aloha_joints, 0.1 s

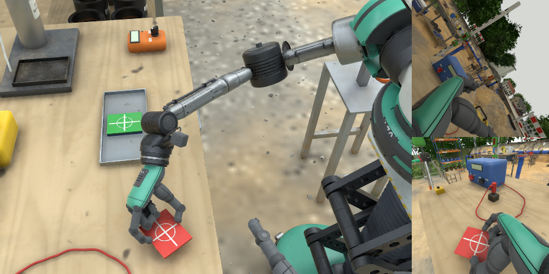R joints 69 19 -59 68 89 -56 11, 584 70 901, -36 52 -77, 83 56 -1, 38, tips 16 10 114, 15 84 114, 6 44 63, -10 41 57, -22 41 52. L joints 8 21 25 139 49 -49 89, 497 268 1161, 63 -76 15, -78 -63 6, 96, tips 15 12 123, 21 -106 124, 4 -106 125, -13 -107 122, -28 -104 102. Torso joints 229. Camera 554 507 1661, -8 -67 -74, -99 13 0
[0.138, 0.367, 0.429, 2.423, 0.853, -0.863, 1.546, 1.00, 0.015, 0.012, 0.123, 0.021, -0.106, 0.124, 0.004, -0.106, 0.125, -0.013, -0.107, 0.122, -0.028, -0.104, 0.102, 1.201, 0.326, -1.030, 1.189, 1.558, -0.972, 0.192, 0.40, 0.016, 0.010, 0.114, 0.015, 0.084, 0.114, 0.006, 0.044, 0.063, -0.010, 0.041, 0.057, -0.022, 0.041, 0.052, 0.229]

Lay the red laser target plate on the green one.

[0.138, 0.368, 0.430, 2.421, 0.855, -0.862, 1.545, 1.00, 0.015, 0.012, 0.123, 0.021, -0.106, 0.124, 0.004, -0.106, 0.125, -0.013, -0.107, 0.122, -0.028, -0.104, 0.102, 1.201, 0.372, -1.039, 1.266, 1.511, -0.942, 0.305, 0.24, 0.015, 0.018, 0.113, 0.016, 0.076, 0.113, 0.006, 0.044, 0.063, -0.010, 0.042, 0.056, -0.022, 0.042, 0.051, 0.229]
